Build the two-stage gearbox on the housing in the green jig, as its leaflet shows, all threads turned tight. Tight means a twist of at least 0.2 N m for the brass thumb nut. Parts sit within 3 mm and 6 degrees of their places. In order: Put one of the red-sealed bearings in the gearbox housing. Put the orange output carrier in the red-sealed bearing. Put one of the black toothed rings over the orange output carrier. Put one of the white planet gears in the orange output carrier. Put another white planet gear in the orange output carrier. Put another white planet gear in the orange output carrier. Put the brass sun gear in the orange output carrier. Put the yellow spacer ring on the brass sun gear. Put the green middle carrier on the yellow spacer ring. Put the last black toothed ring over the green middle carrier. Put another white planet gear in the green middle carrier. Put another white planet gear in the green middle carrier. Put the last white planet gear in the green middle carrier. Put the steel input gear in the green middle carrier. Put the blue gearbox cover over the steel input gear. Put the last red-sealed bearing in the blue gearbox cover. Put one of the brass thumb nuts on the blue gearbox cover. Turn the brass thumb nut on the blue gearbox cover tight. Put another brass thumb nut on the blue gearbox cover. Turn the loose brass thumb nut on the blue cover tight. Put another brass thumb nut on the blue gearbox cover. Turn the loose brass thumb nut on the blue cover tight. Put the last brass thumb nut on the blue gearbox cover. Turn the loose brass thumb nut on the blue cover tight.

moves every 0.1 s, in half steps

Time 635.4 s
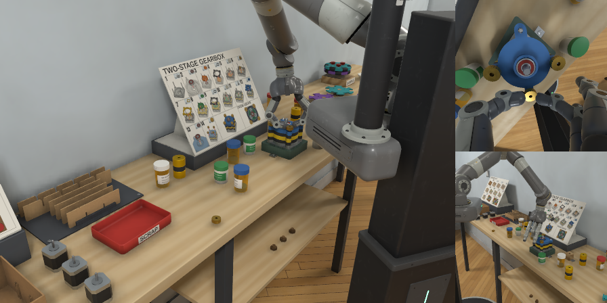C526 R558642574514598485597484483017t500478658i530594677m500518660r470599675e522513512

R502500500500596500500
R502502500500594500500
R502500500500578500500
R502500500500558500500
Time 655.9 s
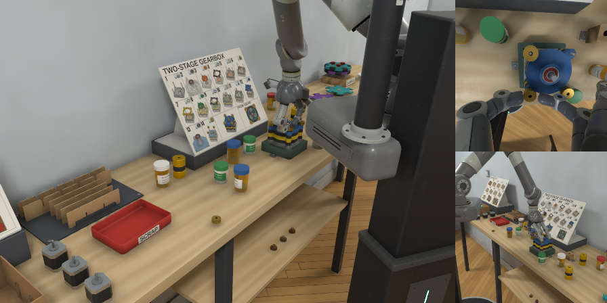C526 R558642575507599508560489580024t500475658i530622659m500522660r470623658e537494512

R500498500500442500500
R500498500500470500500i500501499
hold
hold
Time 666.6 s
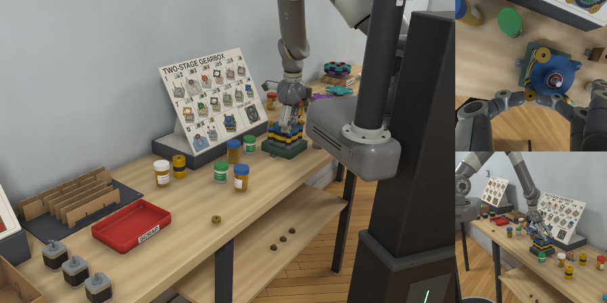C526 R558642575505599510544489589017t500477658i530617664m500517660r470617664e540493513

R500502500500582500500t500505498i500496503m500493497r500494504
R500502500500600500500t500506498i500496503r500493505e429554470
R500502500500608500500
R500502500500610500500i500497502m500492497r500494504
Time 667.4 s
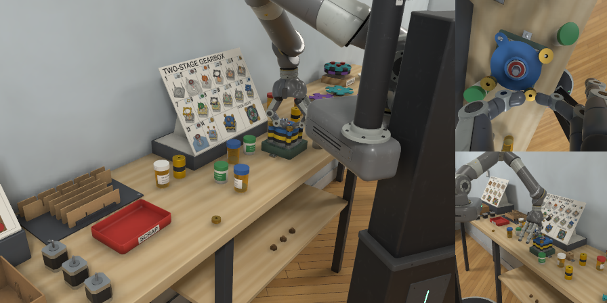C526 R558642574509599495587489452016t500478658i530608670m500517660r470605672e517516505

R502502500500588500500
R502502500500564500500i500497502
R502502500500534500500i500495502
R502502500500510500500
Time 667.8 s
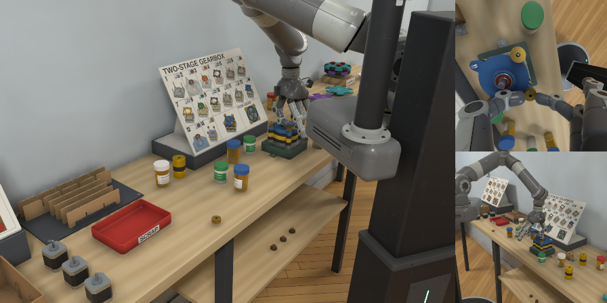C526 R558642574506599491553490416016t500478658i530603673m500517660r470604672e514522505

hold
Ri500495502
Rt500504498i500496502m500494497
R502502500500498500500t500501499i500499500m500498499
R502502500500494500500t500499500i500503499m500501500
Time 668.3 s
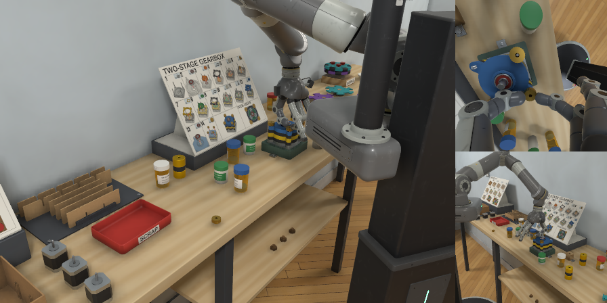C526 R558642574506599491552490415017t500477658i530597675m500517660r470604672e514522505

R502502500500484500500t500498500m500502500
R502502500500472500500t500496500m500504500
R500502500500444500500
R500500500500416500500t500497500
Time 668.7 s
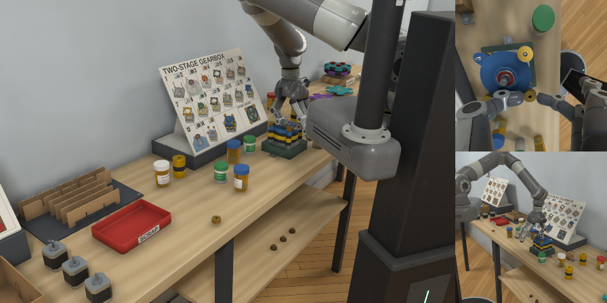C526 R558643574508599493572490431023t500474658i530600674m500521660r470604672e516519505

R500498500500404500500t500499500i500503498m500502500r500503498
R502498500500402500500t500501500i500513492r500511492e524456498
R502500500500402500500i500516490r500511492
R500500500500404500500i500516489r500512491
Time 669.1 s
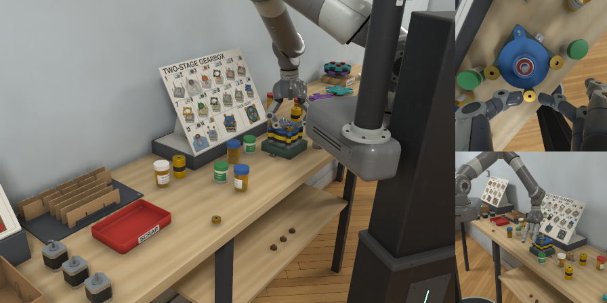C526 R559642574510599500599490500025t500474658i530611668m500522660r470613667e522509506

R500500500500404500500t500501500i500512491r500511492
R500498500502404500500i500508493r500508493
R500498500502404500500
R500500500500406500500i500503498r500503497
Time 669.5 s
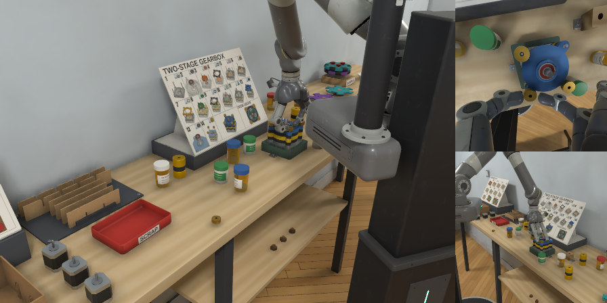C526 R558642574508599508573489568024t500475658i530623659m500523660r470620661e533497510

R500500502500422500500r500503497
R500498502500444500500r500503497
R498498498500470500500r500503497
Rr500503497
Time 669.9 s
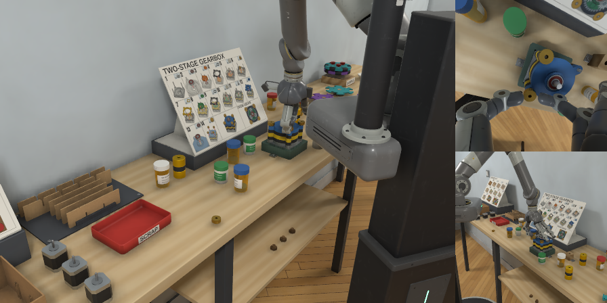C526 R558642575504599510536489593024t500475658i530625657m500523660r470618663e543491514

Rr500506494
hold
Rt500504500m500496500
Rt500505500m500495500
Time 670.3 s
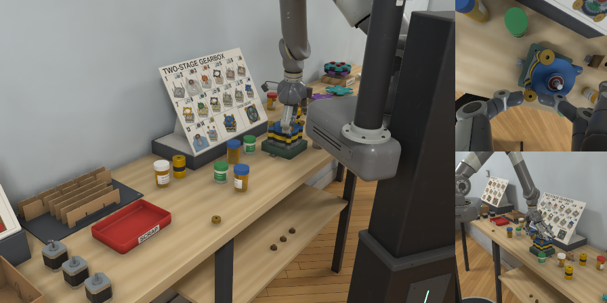C526 R558642575504599510536489593023t500476658i530624657m500522660r470619662e543491514

Rt500505500m500495500
R502500502t500499500m500495500
Rt500500499m500498499
Rt500502498i500496503m500496497r500504497
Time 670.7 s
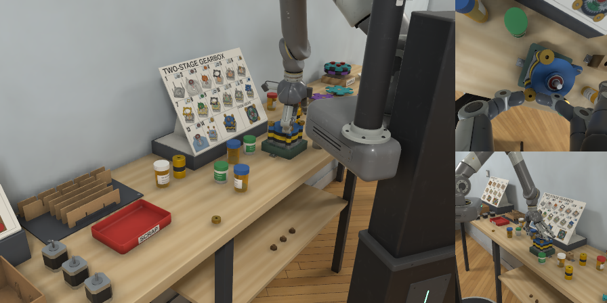C526 R558642575504599510536489593018t500476658i530624657m500518661r470619662e543491514

Rt500504498i500493506r500501499
R500502500500506500500i500492506m500496498r500498501
R500500500500514500500t500504498i500492506r500496503
R502500500500534500500t500505498i500492506m500495498r500492506e467518486
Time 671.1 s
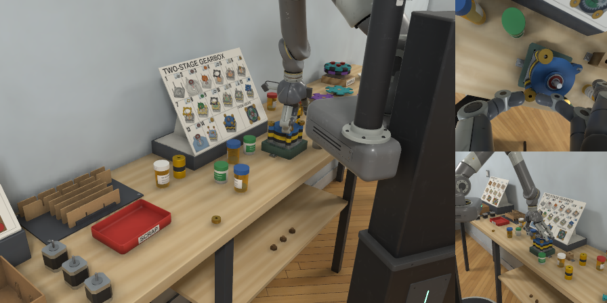C526 R558642575504599510539489591017t500477658i530617663m500518660r470618662e542492514

R502502500500556500500i500492505m500494497r500492506
R500502500500582500500t500505498i500492505m500493497r500492505
R500502500500602500500i500492505r500492505
R500502500500608500500i500492505r500492505
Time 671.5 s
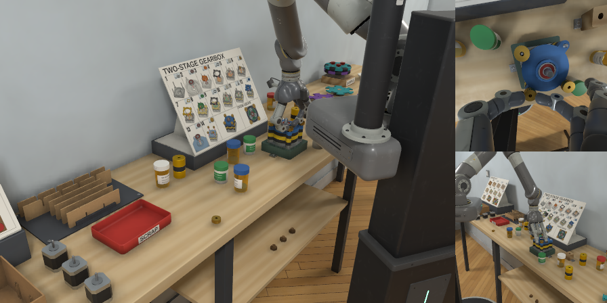C526 R558642574509599506585490552017t500477658i530606670m500517660r470608670e529500508

R500502500500608500500i500492505r500492505
R500502500500610500500t500505498i500492504r500493504
R500502500500610500500e458564492
R500502500500610500500
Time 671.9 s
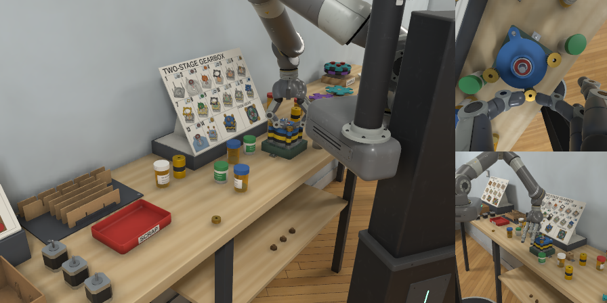C526 R558642574510599497595490471017t500477658i530597675m500517660r470599675e518514505

R500502500500606500500
R502502500500588500500i500498501r500498501
R502502500500564500500
R502502500500534500500
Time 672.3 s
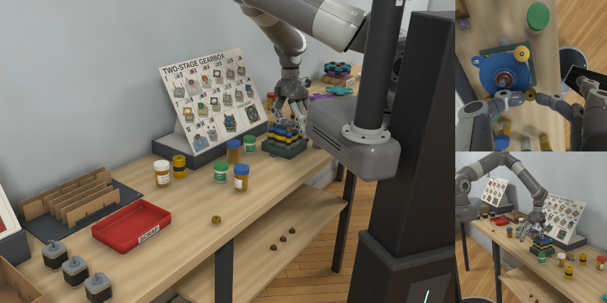C526 R558642574506599492556490418017t500477658i530595676m500517660r470598675e514522505

R502502500500512500500
hold
hold
R502502500500496500500t500504498m500494497
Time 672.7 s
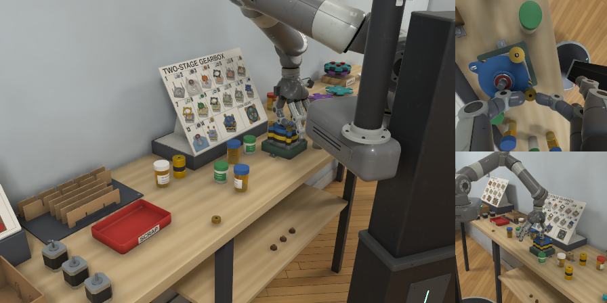C526 R558642574506599491552490415017t500477658i530595676m500517660r470597676e514523505

R502502500500492500500t500501499m500498499
R502502500500484500500t500499500m500501500
R502502500500472500500t500498500m500502500
R502502500500442500500t500497500m500504500
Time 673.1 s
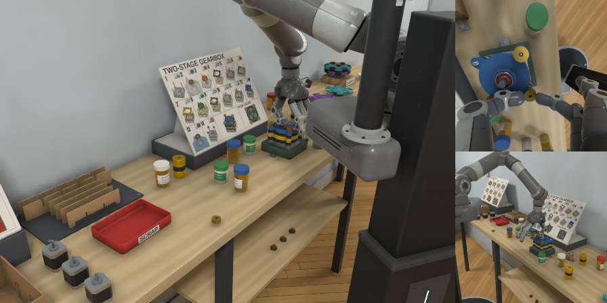C526 R558642574507599492562490422018t500477658i530595676m500518660r470597676e515521505

R500500500500416500500t500497500e513468495
R500500500500404500500
R500500500500402500500i500506497m500502500r500505497
R500498500500404500500t500501500i500516491r500515491
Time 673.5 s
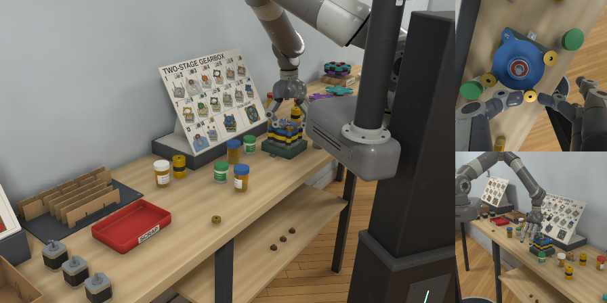C526 R558643574510599498598490481024t500474658i530596676m500522660r470598675e519512505

R500498500500404500500i500517491r500516490
R500500500500402500500i500516490r500516489
R500500502500404500500i500515489r500514490
R500498502500404500500i500511491r500510492
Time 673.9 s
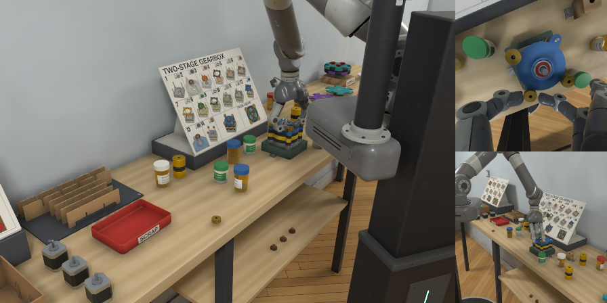C526 R558643574509599505589490545024t500475658i530614665m500523660r470616664e529501508

R500498500500406500500i500508494r500506495
R500498500500424500500e549466521
R500500500500444500500
R500500500500470500500
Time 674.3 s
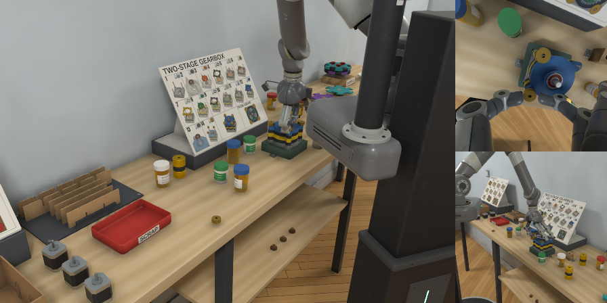C526 R558642575504599509539490591024t500475658i530624657m500523660r470624658e541493513

R500500500500492500500
hold
hold
Rt500504500m500496500
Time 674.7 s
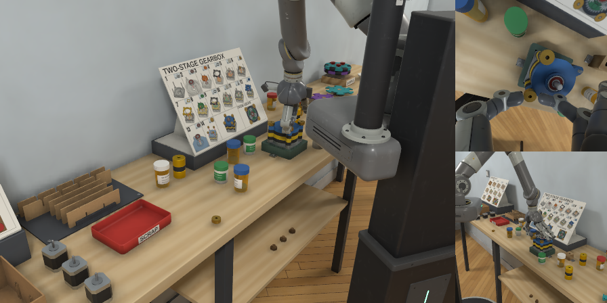C526 R558643575504599510536489593024t500475658i530624657m500523660r470624658e542492514

Rt500505500m500495500
Rt500501500
Rt500499500m500495500
Rt500500499m500499499
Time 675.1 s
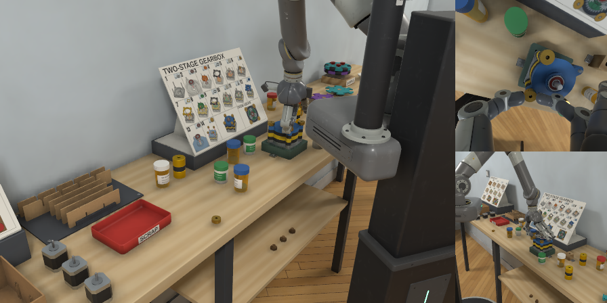C526 R558642575504599510536490593018t500476658i530624657m500518660r470624658e541492514

Rt500503499i500497502m500497498r500497502
Ri500494505m500497498r500493505
R502500500500504500500t500504499i500492506m500496499r500492506
R502500500500514500500i500492506r500494505
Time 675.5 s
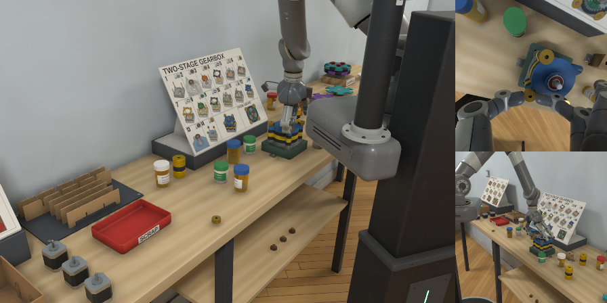C526 R558642575504599510539490592017t500477658i530617663m500517660r470617663e541492514

R502500500500536500500i500492506r500495504
R502500500500558500500t500504498i500493505m500495498r500494504
R500502500500580500500t500505498i500493505r500492505
R500502500500600500500i500492505m500494497r500493505
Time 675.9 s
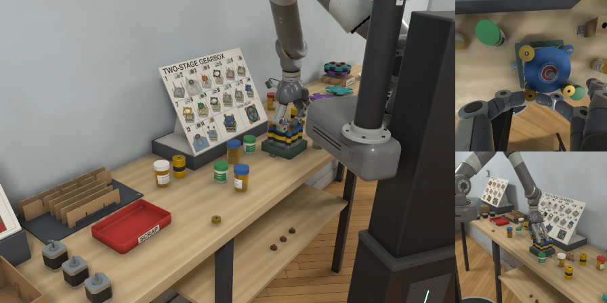C526 R558642574508599506579490561017t500477658i530609669m500517660r470609668e533498510

R500502500500608500500i500493504m500493497r500493504
R500502500500608500500t500506498i500493504r500492504e439566479
R500502500500608500500i500493504r500492505
R500502500500608500500i500493503m500492496r500494504
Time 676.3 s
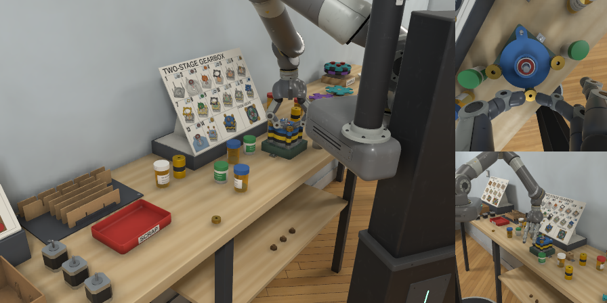C526 R558642574510599498598490481016t500478658i530600674m500518660r470601674e520511505

R502502500500610500500i500495502r500494503
R502502500500606500500
R502502500500588500500t500505497i500498501
R502502500500564500500
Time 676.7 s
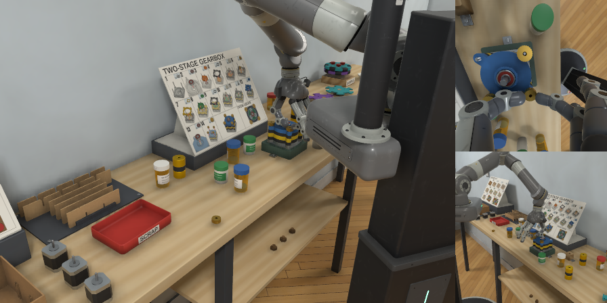C526 R558642574506599492560490421016t500478658i530596676m500518660r470595676e515521505

R502502498500534500500
hold
hold
Rt500504498m500494497r500499500
